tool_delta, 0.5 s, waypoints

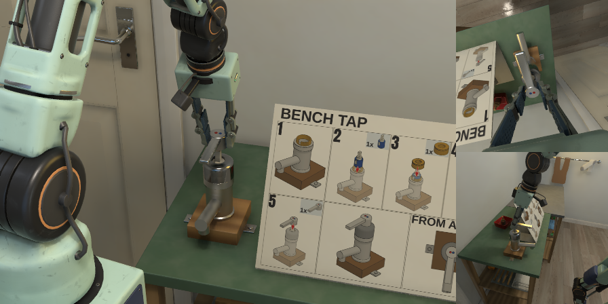R -31 707 1160, 7 95 30, -97 0 26, 33. Base. Camera 918, -1 54 84, 100 2 0

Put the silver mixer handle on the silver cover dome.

R501500504500500500468 B500500500
